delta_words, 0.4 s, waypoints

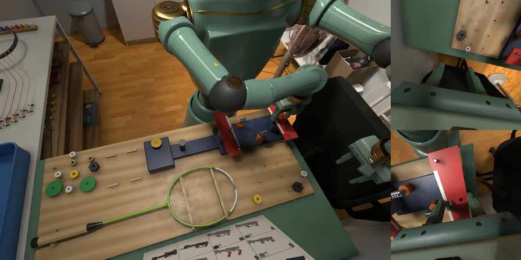R 357 619 414, 1 100 0, 96 -1 28, 52. L 477 541 172, 0 100 0, -27 0 96, 53. Base. Camera 733, 3 87 49, 100 -3 0

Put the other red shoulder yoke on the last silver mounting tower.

R down 11 close 10 L right 0 B500500500
